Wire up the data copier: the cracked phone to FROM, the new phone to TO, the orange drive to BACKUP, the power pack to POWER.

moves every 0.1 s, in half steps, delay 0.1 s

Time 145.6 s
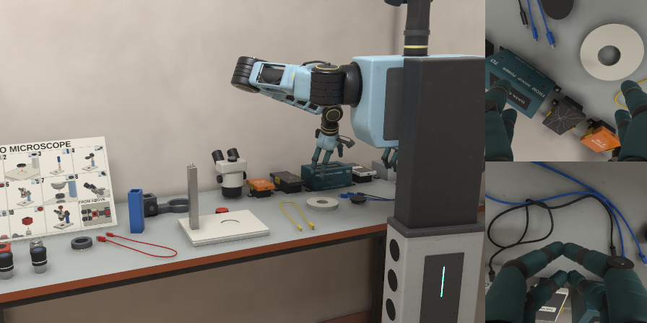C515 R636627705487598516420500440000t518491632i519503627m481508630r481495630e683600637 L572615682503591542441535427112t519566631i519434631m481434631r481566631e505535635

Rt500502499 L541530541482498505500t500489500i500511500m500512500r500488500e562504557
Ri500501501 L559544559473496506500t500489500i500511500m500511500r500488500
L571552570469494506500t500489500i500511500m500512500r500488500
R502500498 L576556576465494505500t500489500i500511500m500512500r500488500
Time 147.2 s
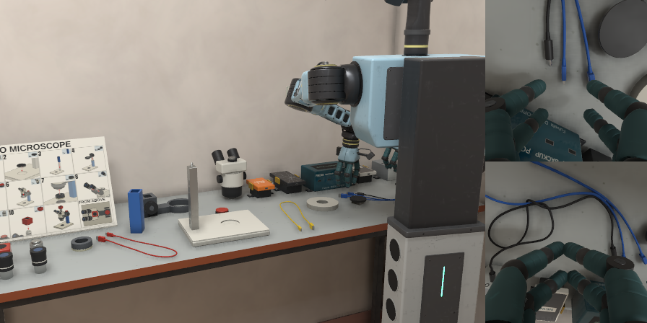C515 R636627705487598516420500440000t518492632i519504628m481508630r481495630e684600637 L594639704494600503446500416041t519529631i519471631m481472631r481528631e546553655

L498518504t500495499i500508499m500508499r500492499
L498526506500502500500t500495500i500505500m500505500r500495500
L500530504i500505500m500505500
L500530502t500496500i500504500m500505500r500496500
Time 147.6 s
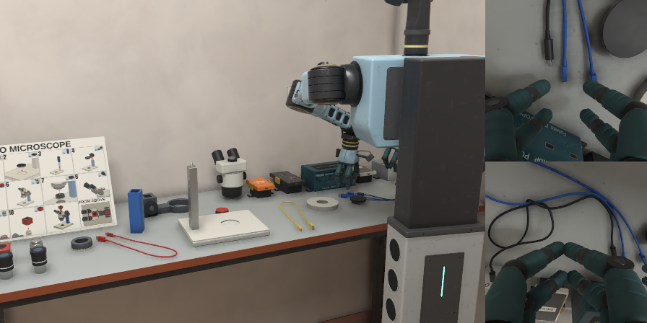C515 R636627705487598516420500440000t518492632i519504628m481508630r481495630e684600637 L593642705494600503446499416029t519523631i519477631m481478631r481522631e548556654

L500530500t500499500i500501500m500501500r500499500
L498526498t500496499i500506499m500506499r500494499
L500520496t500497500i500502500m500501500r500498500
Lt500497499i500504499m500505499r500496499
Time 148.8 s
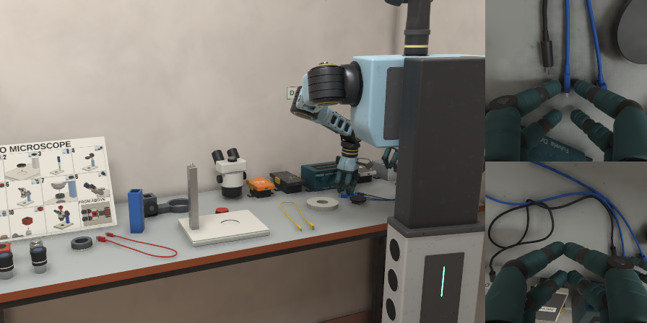C515 R636627705487598516420500440000t518492632i519504628m481508630r481495630e684600637 L594648706494600503445499416017t519517631i519484630m481484630r481516630e550559653

hold
hold
Lt500495500i500504500m500504500r500495500
hold
Lt500495500r500495500
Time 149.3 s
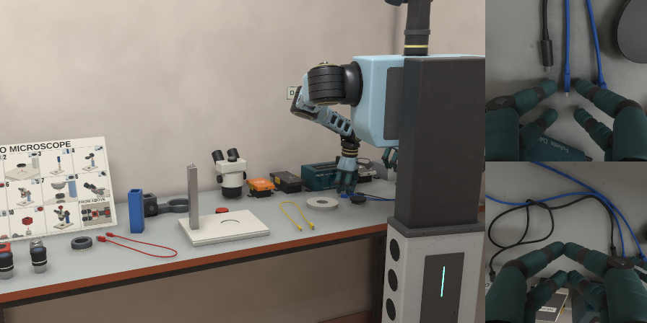C515 R636627705487598516420500440000t518492632i519504628m481508630r481495630e684600637 L593648706494600503445499416014t519515631i519485631m481485631r481515631e550559653

Lt500495500i500504501m500504501r500495500
Lt500495500i500504501m500504501r500495500
Lt500495500i500504500m500504500r500495500
Lt500495500i500505500m500506500r500495500
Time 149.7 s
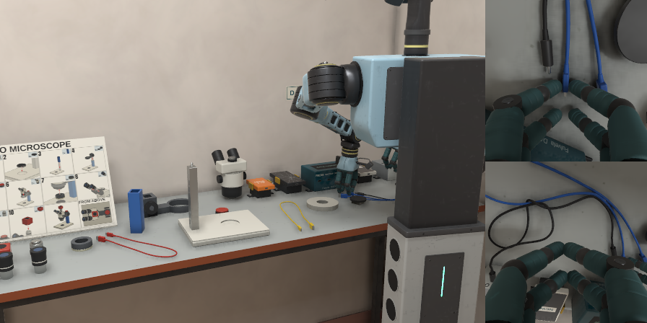C515 R636627705487598516420500440000t518492632i519504628m481508630r481495630e684600637 L593648706494600503445499416004t519509631i519488631m481489631r481508631e550559653

Lt500501500i500501500m500506500r500495500
Lt500501500m500505500
Lt500495498i500507497m500505498r500495498
Lt500488495i500516493m500513493r500486493
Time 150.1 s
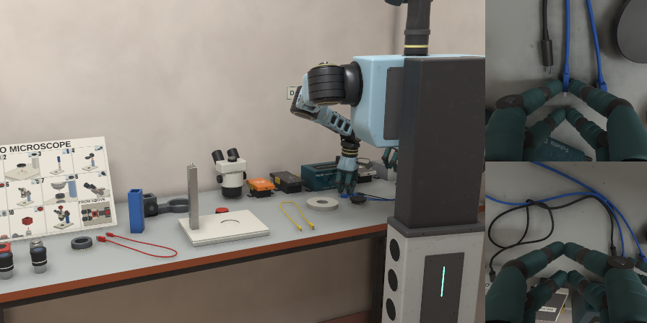C515 R636627705487598516420500440000t518492632i519504628m481508630r481495630e684600637 L593648706494600503445499416004t519509631i519489632m481493632r481506632e550559653

L498498496t500483492i500523488m500521487r500479487
Lt500483492i500525487m500522487r500478486
Lt500484492i500525486m500521487r500478486
hold
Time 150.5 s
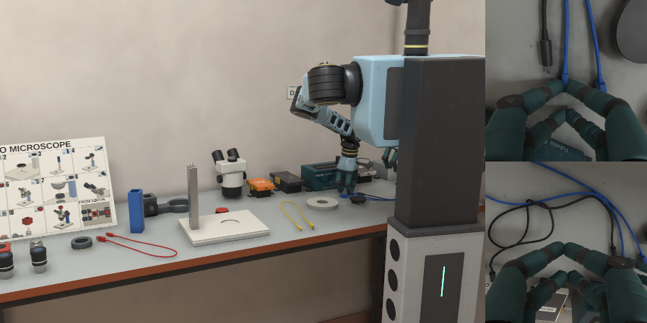C515 R636627705487598516420500440000t518492632i519504628m481508630r481495630e684600637 L593648705494600503445499416000t519507631i519490631m481494630r481505631e550559653

hold
Rt500500499i500503501m500499500r500501500 L500476496502502498500e488480505
R500498496t500490501i500514503m500508501r500491501 L505456492506506496500e469464506
R499494482495500508500t500478501i500525503m500517501r500480501 L509442483517512489500e445450508
R501488464491502515500t500477500i500525501m500520500r500478500e498510478 L514444473523518484500
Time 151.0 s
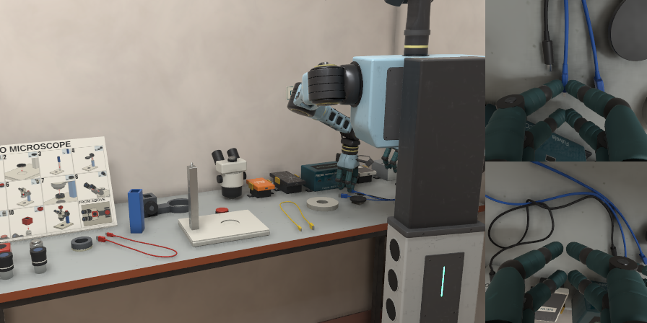C515 R637627705487598516420499440017t518482632i519515630m481514631r481487631e684600636 L594643705496600507443503418000t519507631i519490631m481494630r481504630e546554654

R501480444482506527500t500486499i500517500m500515500r500484500 L523454462528522476500
R502478428477508532500i500507500m500508500e510514455 L530462454530526474500
R502476420475510538500t500500499e532508452 L534470449530526472500
R505476416473510540500e550500452 L536474447530526470500
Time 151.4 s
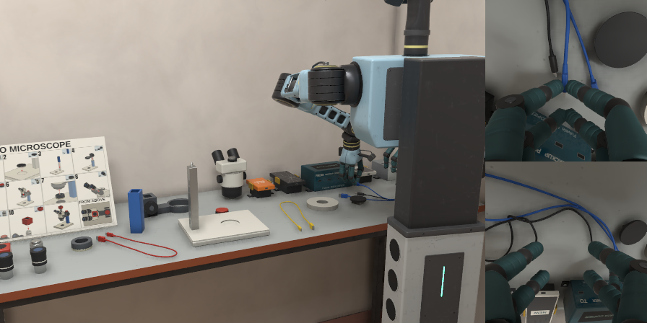C515 R636623693468595505420476445046t518469631i519531631m481529631r481472631e685602629 L599636698513596525434528430000t519507631i519490631m481494630r481504630e533548653

R505474414473510542500t500501500i500499500e562496449 L536474447529526468500
R503474414473510542500t500501500e567490445 L536474447527528468500
R503474412475510542500e569486437 L536476447525528468500
R499480414475510542500i500499500e566482431 L534476447525528468500
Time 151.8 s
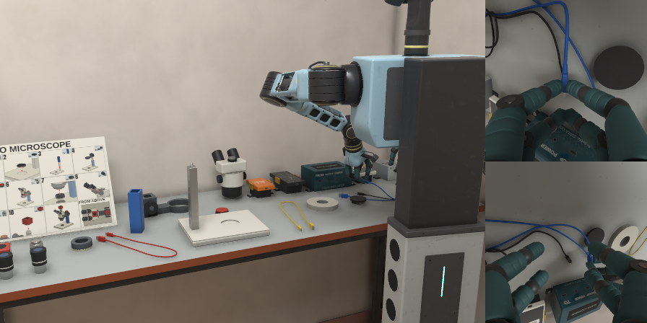C515 R637619679447585495425451455045t518470631i519531631m481529631r481471631e696602620 L606632690534587536431549446000t519507631i519490631m481494630r481504630e524548649

R484496422474508544500t500501500e538490427 L536476449523526466500
R469516437475508542500i500499500 L534476451521526466500
R457532456481506531500i500499500 L529480458519522469500
R456538474 L521484468514518477500
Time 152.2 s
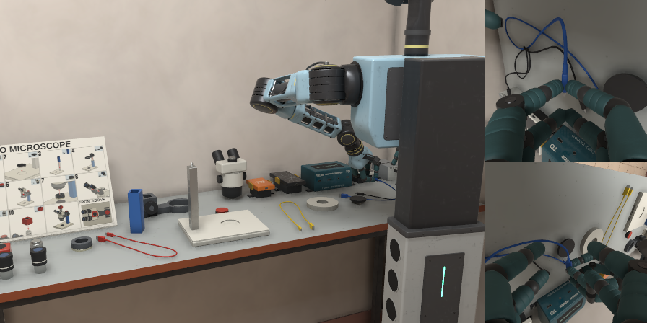C515 R631621669430571488436431465043t518470631i519530631m481529631r481471631e700601608 L612628683554574539435567463000t519507631i519490631m481494630r481504630e516553643

R467528487 L512492479509510485500
R482516495500500502500
L502498496
R500500498
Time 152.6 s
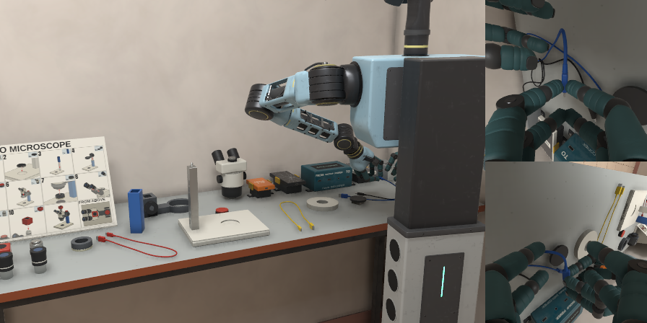C515 R628624668429569487437430466043t518470631i519530631m481529631r481471631e698601607 L613627681559571540438571467000t519507631i519490631m481494630r481504630e514556640

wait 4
L500500498
R500498498
hold
hold
hold
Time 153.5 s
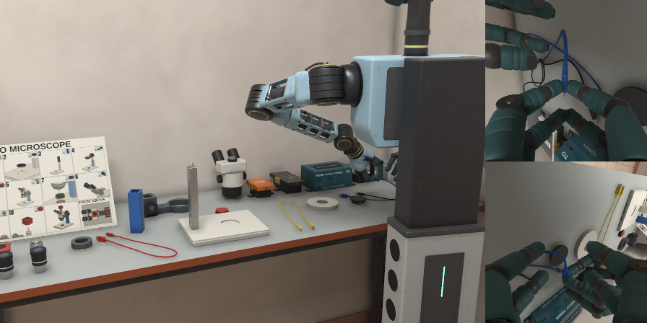C515 R628624668429569487437430466043t518470631i519530631m481529631r481471631e698601607 L613627681559571540438571466000t519507631i519490631m481494630r481504630e514556640

R490508499500500502500t500505500i500495500m500495500r500505500
R482518501500500504500
R472524502502500506500t500505500m500495500r500505500
R472526504502500506500t500505500i500496500m500495500r500505500
R474520502t500505500i500496500m500495500r500505500
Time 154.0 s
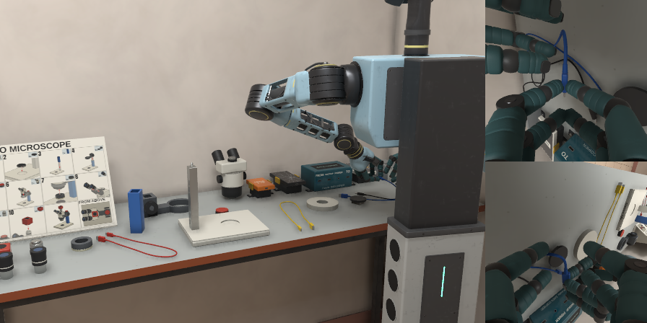C515 R625627669427568487439428466032t518476631i519525631m481523631r481477631e696602607 L613627681559571540438571466000t519507631i519490631m481494630r481504630e514556640

R480514502t500505500i500496500m500495500r500505500
R488508501t500505500i500496500m500495500r500505500
Rt500505500i500496500m500495500r500505500
Rt500505500i500496500m500495500r500505500
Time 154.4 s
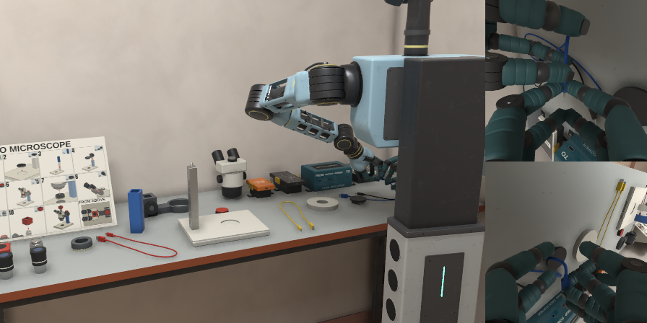C515 R622629669427567487440428466022t518482631i519521631m481518631r481482631e694603607 L613627681559571540438571466000t519507631i519490631m481494630r481504630e514556640

Rt500505500i500496500m500495500r500505500
Rt500505500i500496500m500495500r500505500
Rt500506500i500496500m500495500r500505500
Rt500506500i500496500m500495500r500505500
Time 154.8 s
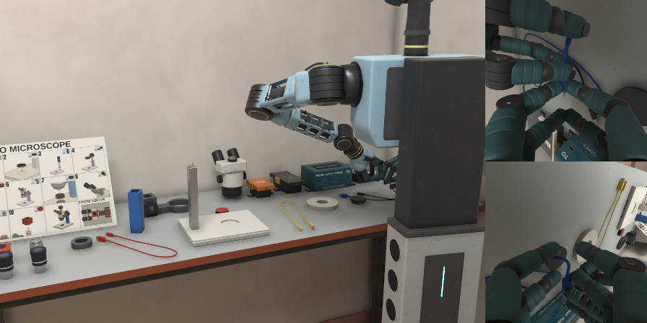C515 R622629669427567488440428466012t518487631i519516631m481513631r481488631e694603607 L613627681559571540438571466000t519507631i519490631m481494630r481504630e514556640

Rt500506500i500496500m500495500r500505500
Rt500506500i500496501m500500499r500501500
Rt500506499i500499500m500500499
Rt500506499i500502500
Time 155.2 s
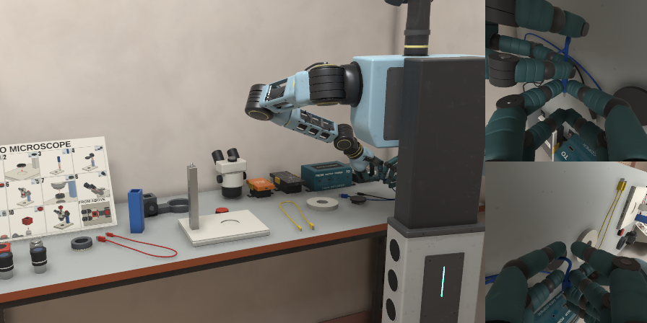C515 R622629669427567488440428466001t518494632i519512631m481511631r481490632e694603607 L613627681559571540438571466000t518507631i519490631m481494630r481504630e514556640

Rt500503498i500495498m500493498r500508497
Rt500505497i500489496m500487496r500513495
Rt500508495i500484493m500483493r500517492
Rt500505497i500491496m500489495r500512495
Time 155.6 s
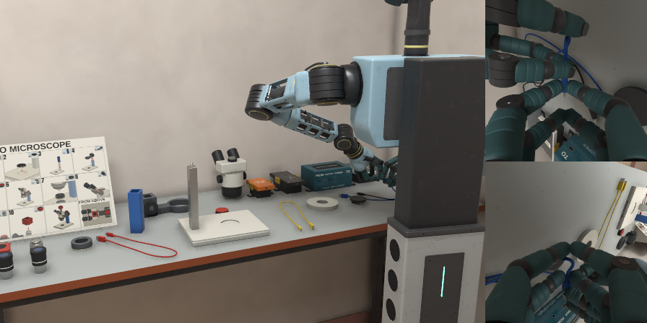C515 R622629669427567488440428466000t518498630i519510630m481509631r481492631e694603607 L613627681559571540438571466000t518506631i519490631m481494630r481504630e514556640

Rt500502499i500495498m500493497r500508497
Lt500493497i500514494m500511494r500489494
Lt501500500i500499500m500501500r500501500
Rr500508497 Lt500502500i500498500m500498500r500502500
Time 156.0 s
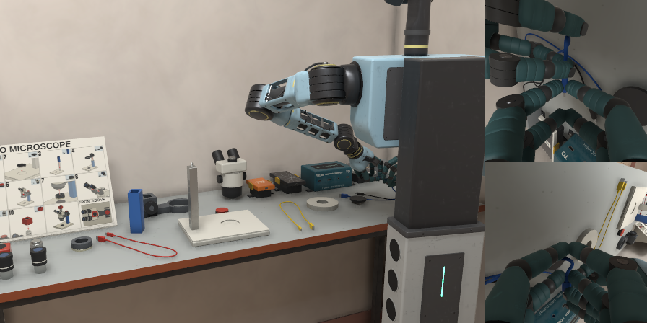C515 R622629669427567488440428466000t518497630i519509630m481509631r481492631e694603607 L613627681559571540438571466002t519507631i519489632m481494631r481506631e514556640

Lt500504500i500496500m500496500r500504500
Lt500510500i500491500m500490500r500510500
Lt500510500i500491499r500510500
Lt500506500i500497499m500493500
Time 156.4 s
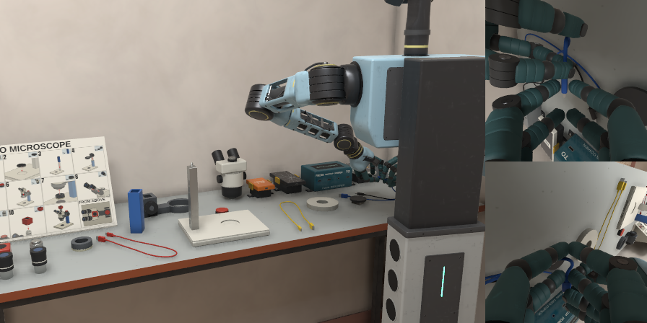C515 R622629669427567488440428466000t518497630i519509630m481509631r481492631e694603607 L613627681559571540438571466018t519516631i519482632m481486631r481514631e514556640

Lm500496500r500504500
hold
Li500501500
L496494498
L486486495
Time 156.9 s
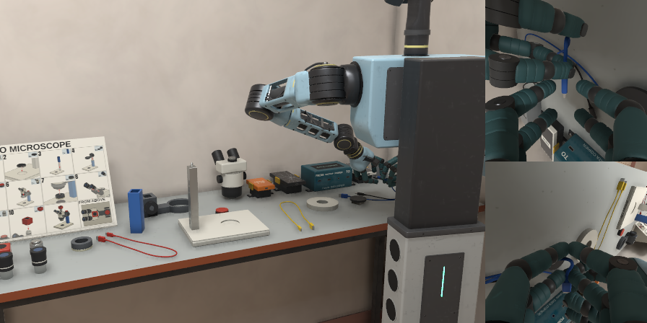C515 R622629669427567488440428466000t518497630i519509630m481509631r481492631e694603607 L613627681559571540438571466020t519518631i519482631m481482631r481518631e514556640

L471472486500500504500
L456460474497498508500
L449456460497496516500
L452464448494494526500
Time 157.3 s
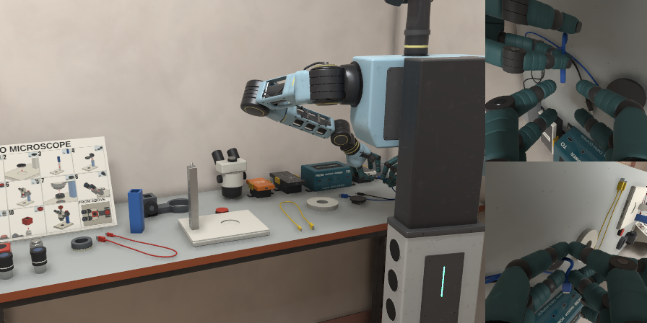C515 R622629669427567488440428466000t518497630i519509630m481509631r481492631e694603607 L607622678556573540436568465020t519518631i519482631m481482631r481518631e509551638

R501500508502502496500 L457472440493492534500
R506502529507502489500 L461478437493492540500e507456513
R510504555512504477500 L461480437493492540500e515456517
R512506579517506467500 L461480435493492542500
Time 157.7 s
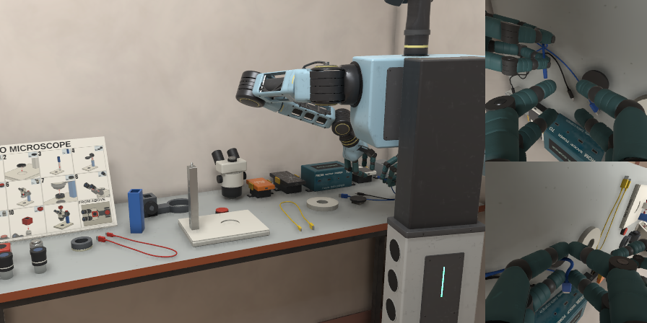C515 R623630673430571490436432464000t518497630i519509630m481509631r481492631e694603611 L600618669539583539426554460020t519518631i519482631m481482631r481518631e508544638

R514506595519508459500 L465482441495492538500
R516506602521508458500e481490589 L470484449495494532500
R516506604522508456500t500504498i500494498m500491497r500509496e477486588 L479490464496496524500
R516508604522508456500t500505498i500492497m500490496r500511495e471482588 L488494479
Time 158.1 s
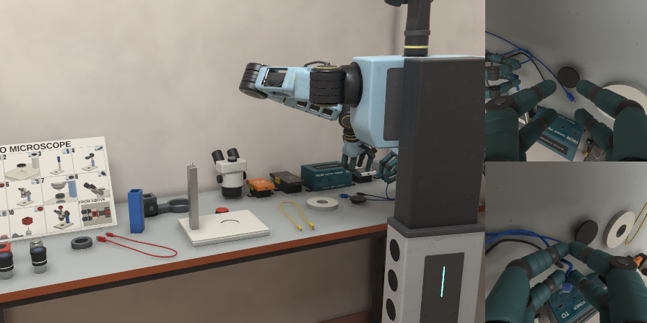C515 R626632690448585501421452461000t518497630i519509630m481509631r481492631e692602625 L594615660522590538419538456020t519518631i519482631m481482631r481518631e511539641

R516508606522508454500t500506497i500491496m500488495r500512494e469480588
R516508606522508454500t500507497i500490496m500487495r500514494
R514514603520508453500i500488495m500486494r500515493
R512524597520508453500t500508496i500488494m500485493r500516492
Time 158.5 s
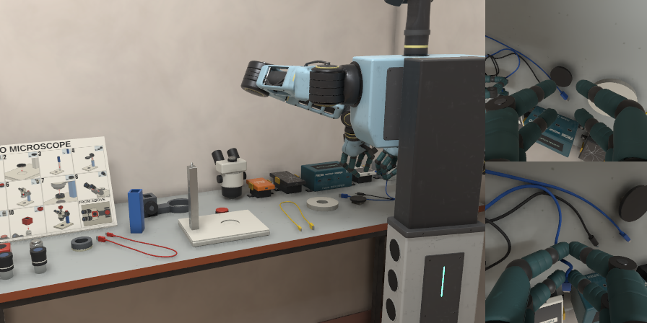C515 R629634710475596514410482460000t518497630i519509630m481509631r481492631e687598639 L593615659519591537418535455020t519518631i519482631m481482631r481518631e512539642

R505536581517506459500
R500546554512504471500i500488494
R498542530
R497528512
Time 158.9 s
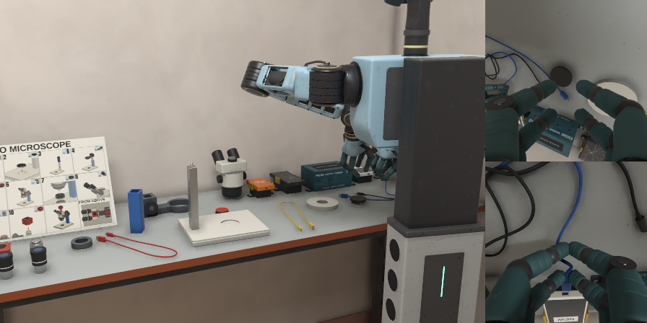C515 R630640719490598520408499462000t518498630i519509630m481508631r481492631e681595647 L593615659519591537418535455020t519518631i519482631m481482631r481518631e512539642

hold
R500504498502500500500t500505498i500492497m500490496r500511495
Rt500503499i500496498m500493497r500508497
hold
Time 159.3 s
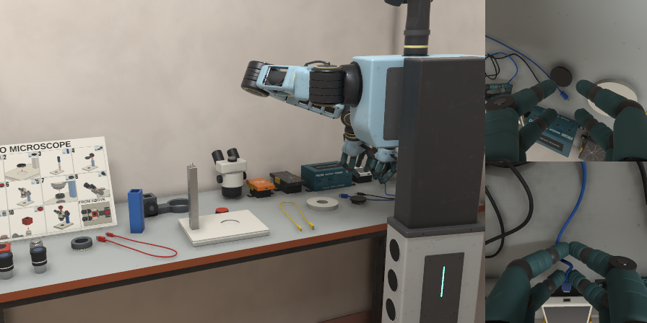C515 R630642719491597521408499462000t518497630i519509630m481509631r481492631e680595647 L593615659519591537418535455020t519518631i519482631m481482631r481518631e512539642

hold
R498500504504500498500i500495498
R493500509508500499500
R491502515510500499500
R491502515510500499500
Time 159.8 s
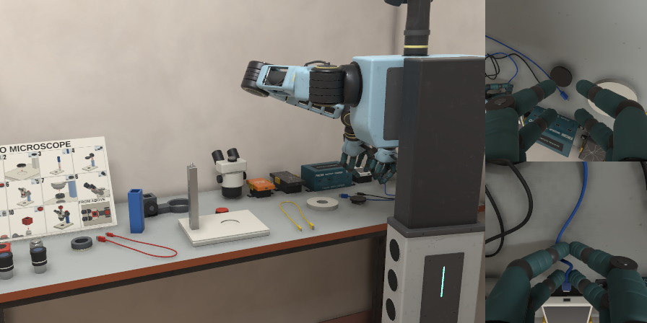C515 R629642721492597524408501462000t518497630i519510630m481509631r481492632e680595647 L593615659519591537418535455020t519518631i519482631m481482631r481518631e512539642

hold
R498500504
R500498500502500500500
hold
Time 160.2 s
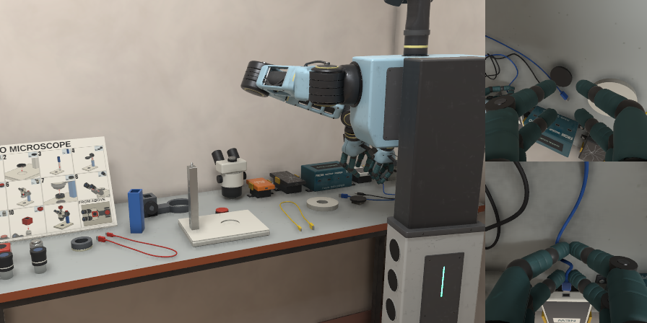C515 R628643723492596527408503462000t518497630i519510630m481509631r481492632e679595647 L593615659519591537418535455020t519518631i519482631m481482631r481518631e512539642

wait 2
R500498502
R498498504498500500500
R497498508
R497498508498498498500
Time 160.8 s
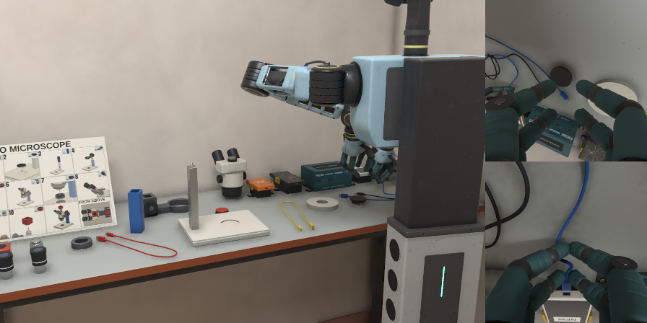C515 R628643723492596526408503462000t518497630i519510630m481509631r481492632e679595648 L593615659519591537418535455020t519518631i519482631m481482631r481518631e512539642

R497498510
R497500508
R495500508500500500500
R495500508
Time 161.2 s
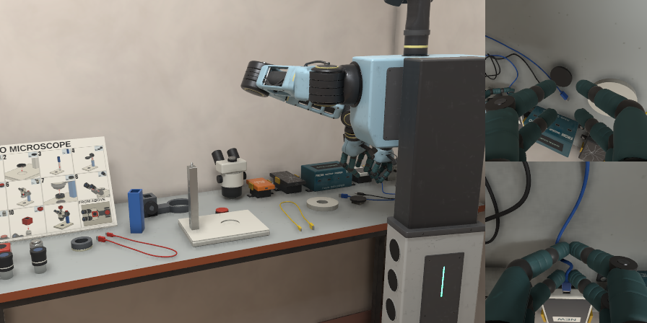C515 R628643725493596525408503461000t518497630i519510630m481509631r481492632e677594649 L593615659519591537418535455020t519518631i519482631m481482631r481518631e512539642

R495498510
R495498512i500493497m500491496r500510495
R493498513t500505498i500492497m500490496r500511495
R493498513t500506497i500490496m500488495r500512494
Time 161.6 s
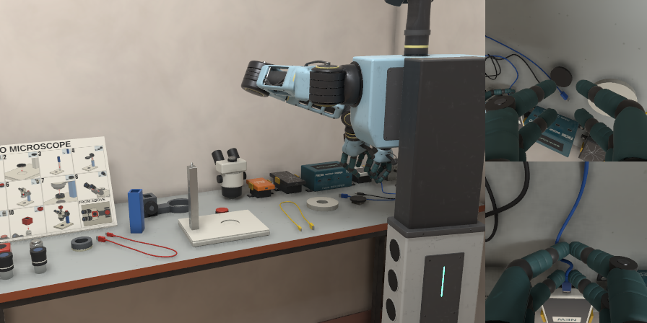C515 R627643726493597525408503461000t518497630i519510630m481509631r481492631e676593650 L594615659519591537418535456020t519518631i519482631m481482631r481518631e512539642

Rt500507497i500489496m500487494r500514494
Rt500507496i500488495m500485493r500515493
Rt500508496i500487494r500516492
R495498510 L498500500
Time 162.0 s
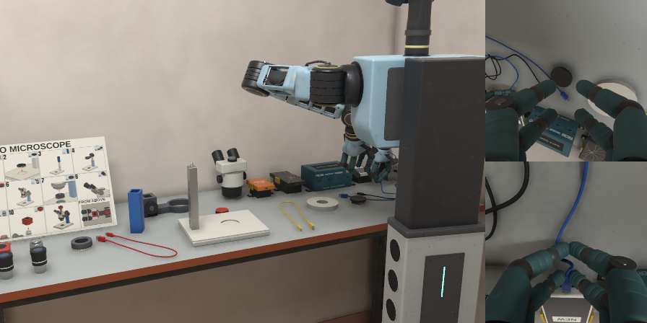C515 R627643726493597525408503461000t518498630i519509630m481509631r481492631e676593651 L594615659519591537418535456020t519518631i519482631m481482631r481518631e512539642

hold
hold
hold
R493496513
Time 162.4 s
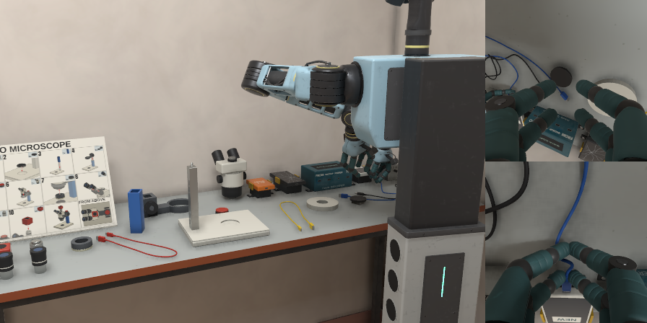C515 R627643726493597525408503461000t518498630i519509630m481509631r481492631e676593651 L594615659519591537418535456020t519518631i519482631m481482631r481518631e512539642

R493496515
hold
hold
hold
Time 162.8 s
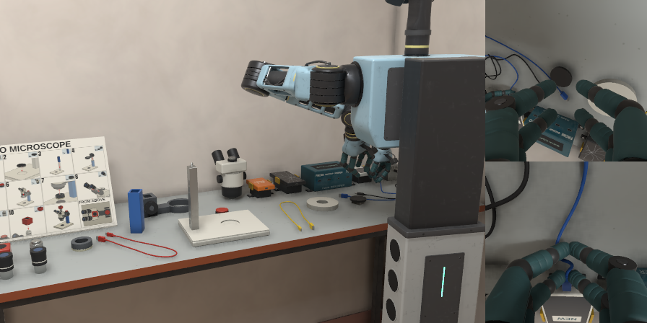C515 R627643727493597525408503461000t518498630i519509630m481509631r481492631e675592652 L594615659519591537418535456020t519518631i519482631m481482631r481518631e512539642

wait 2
R498498504
R498498500
R500498496
R500498494
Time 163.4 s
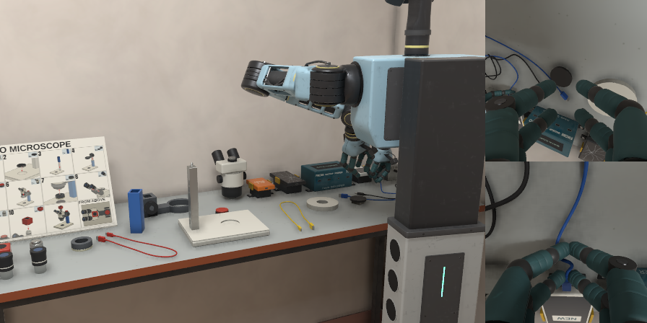C515 R627643727493596525408503461000t518498630i519509630m481509631r481492631e676593651 L593615659519591537418535455020t519518631i519482631m481482631r481518631e512539642

hold
R500498494
Rt500506497i500489495m500487494r500513494
Rt500503498i500494497m500492496r500509496
Rt500504498i500492497m500490496r500511496
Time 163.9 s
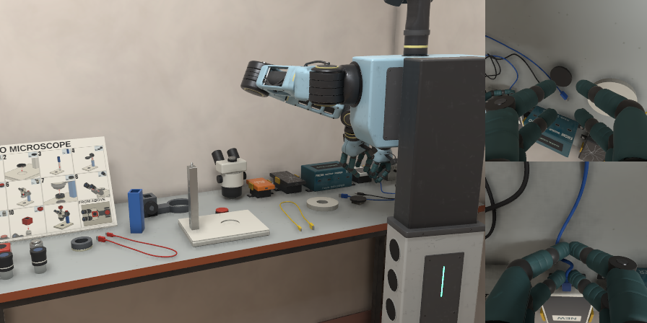C515 R627643726493596526408503461000t518497630i519509630m481509631r481492631e676593650 L593615659519591537418535455020t519518631i519482631m481482631r481518631e512539642

Rt500506497i500491496m500488495r500512494
R500498496t500507497i500489496m500487495r500514494
Rt500508496i500488494m500486493r500515492
Ri500487494m500485493r500516492
hold
Rt500506497i500489495m500487494r500514493
Rt500498499i500497498m500496497r500505497
Rt500489500i500505500m500505499r500495499
Rt500486501i500508501m500508500r500491500
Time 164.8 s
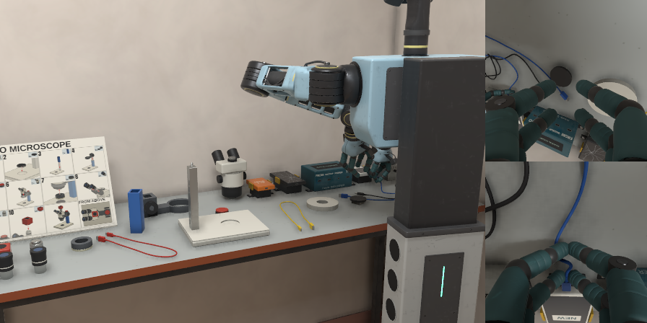C515 R627643726493596525408503461000t518494630i519509630m481510631r481491631e676593650 L593615659519591537418535455020t519518631i519482631m481482631r481518631e512539642

Rm500509500r500491500
Ri500505501m500506501r500494500
Rm500502500
Rt501498500
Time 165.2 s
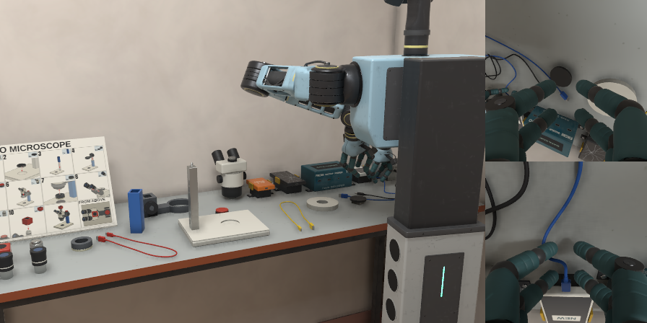C515 R627643726493596525408503461017t518483631i519516631m481517631r481483631e676593650 L593615659519591537418535455020t519518631i519482631m481482631r481518631e512539642

R502484494
R505456488502500502500
R510432479505500506500r500501500
R515420467507502509500
R515432467507502509500t499501500
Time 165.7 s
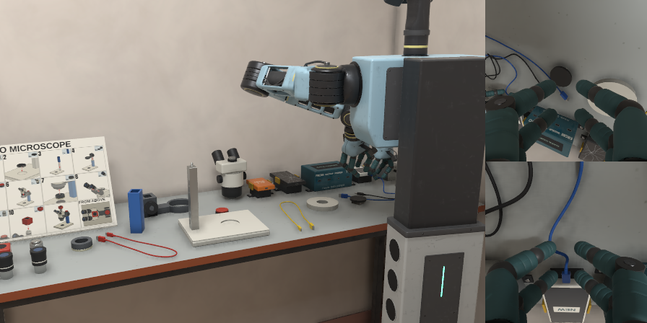C515 R628634724490596528408502462018t519482631i519516631m481517631r481483631e680594649 L593615659519591537418535455020t519518631i519482631m481482631r481518631e512539642

R510458477
R505480488
hold
hold
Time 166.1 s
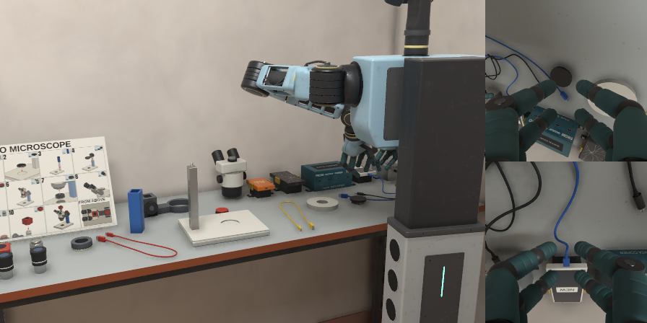C515 R629629721488595530407500462017t518483631i519516631m481517631r481483631e683594647 L593615659519591537418535455020t519518631i519482631m481482631r481518631e512539642

hold
Lr500501500
Lt500507502i500493502m500493502r500507502
Lt500522504i500478504m500478504r500523504
Lt500537502i500462502m500462502r500538502
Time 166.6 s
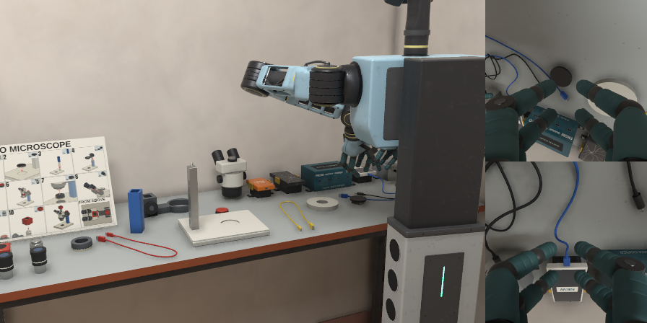C515 R629629721488595529407500462017t518483631i519516631m481517631r481483631e683594647 L593615659519591537418535455035t519526633i519475633m481475633r481525633e512539642

Lt500537498i500460498m500460498r500540498
Lt500527496i500471496m500470496r500529496
hold
Lm500493498
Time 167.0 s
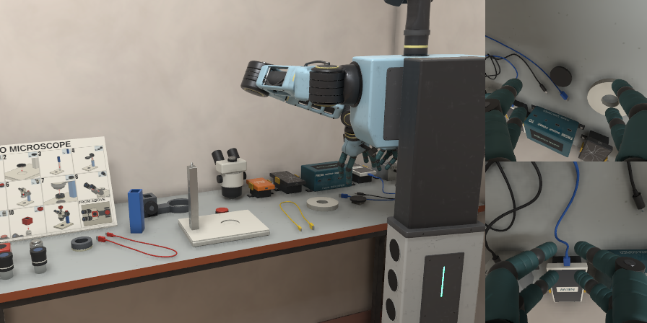C515 R629629721488595529407500462017t518483631i519516631m481517631r481483631e683594647 L593615659519591537418535455111t519564632i519437632m481436632r481563632e512539642

hold
R500498496 L502502502t500495500i500506500m500506500r500495500
R505494486498504504500 L506512523496492504500t500488500i500512500m500512500r500488500
R512486473495508510500 L512526549490484505500t500489500i500512500m500512500
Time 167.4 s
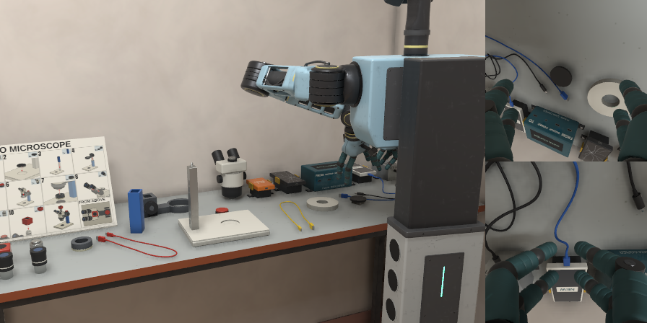C515 R629629720488595529407500463017t518483631i519516631m481517631r481483631e683595647 L593616660518591537418535455103t519560632i519440631m481440632r481560632e512539642

R520478455491514515500e517516467 L520540580481474509500t500489500i500511500m500511500r500490500
R527472444488518519500 L524552602477468510500t500489500i500511500m500511500r500490500
R529468436488520521500 L527558617473464510500t500489496i500511494m500511496r500489497
R532466432488520521500 L527562619471462510500t500490490i500511489m500511491r500490493
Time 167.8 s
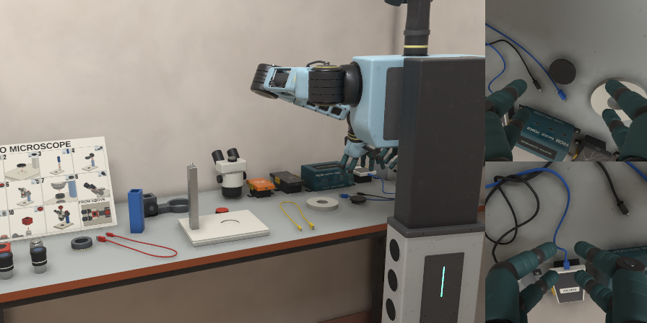C515 R633624711480595525405487473017t518483631i519517631m481517631r481483631e687597641 L597625677506596526426522436071t519543629i519456629m481456630r481545630e522542649

R532466430488520523500 L524560620471462508500t500484482i500517482m500515484r500487486
R530466430486520523500 L525560618471462506500t500486484i500515485m500515484r500484483
R530466430488520525500 L523566614472460504500t500489488i500511488m500512487r500487486
R530466430488520523500 L522570604474462502500t500492494i500509493m500509491r500491490
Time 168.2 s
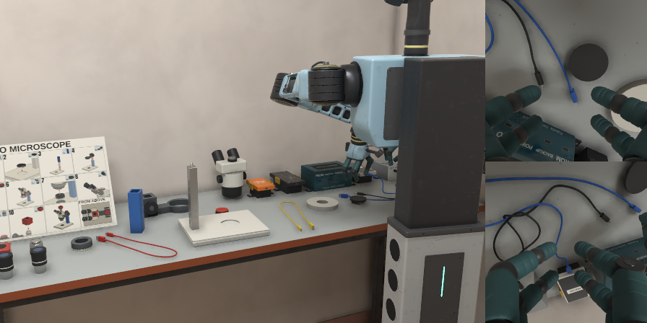C515 R638618700470593522405473485017t518483631i519517631m481517631r481483631e692600632 L601636697498600509442506419038t519527611i519473612m481472613r481529614e539551654

R525472440490516519500 L516570578480468498500t500497497i500502497m500507495r500493494
R520478453493512515500e506510456 L508562547488480499500t500497499i500502498m500502498r500498498
R510486471495508510500 L502542522i500502499m500502499r500497498
L497522508500496500500t500499499i500502499r500499499
